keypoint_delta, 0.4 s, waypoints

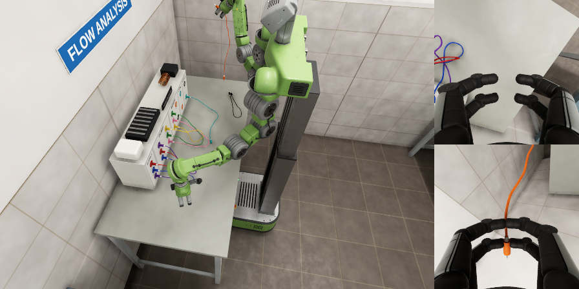R 23 699 1674, -36 61 71, -50 51 -70, 0, tips 18 -6 130, 18 5 131, -18 11 129, -18 -11 129. L -153 1090 552, 0 100 0, 23 0 -97, 26, tips 18 21 131, 18 -21 130, -18 -21 131, -18 21 131. Base. Camera 1284, 0 78 63, 100 0 0

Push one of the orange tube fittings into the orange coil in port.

R500500500t500528474i500462457m500463465r500536465 L500500500499500504501500496t500500500i500500500m500500500r500500500 B500500500
